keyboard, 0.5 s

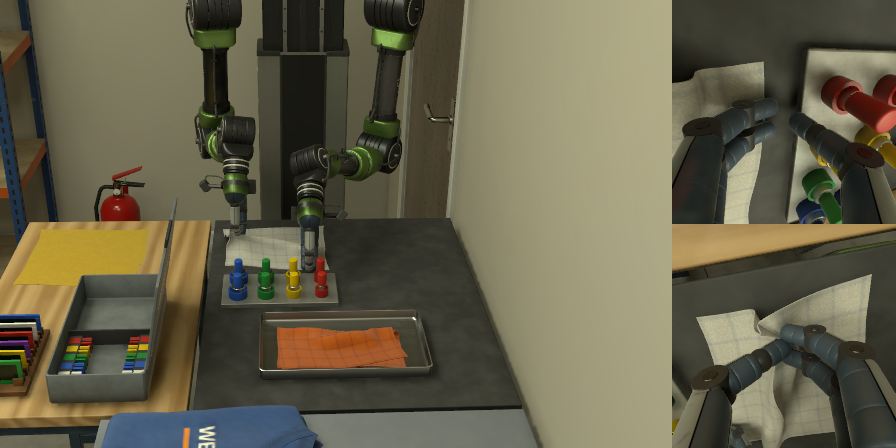R -212 1003 1871, 0 100 1, 1 -1 100, 0, tips 0 -3 140, 12 6 144, -12 3 145. L -39 1026 1756, 0 95 -30, 2 -30 -95, 10, tips 0 13 145, 12 -14 146, -12 -14 146. Base. Camera 1868, 1 46 89, 100 -2 0

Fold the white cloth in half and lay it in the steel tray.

L> a1 r26 w42 i8 z14 thumb 0 3 -1 index 0 -8 0 middle 0 -8 0
